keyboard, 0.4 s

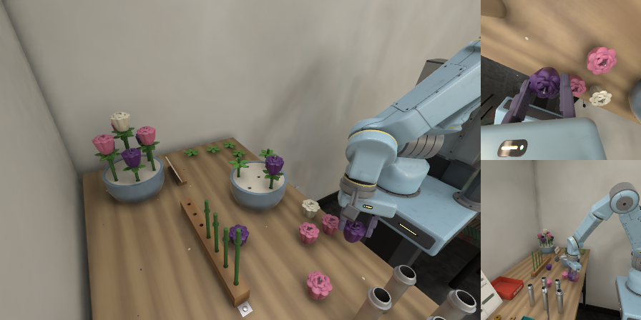R 250 400 360, -6 98 -18, -95 0 31, 44. Base. Camera 482, 2 54 84, 100 -3 0

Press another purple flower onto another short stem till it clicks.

> a42 r74 w30 x6
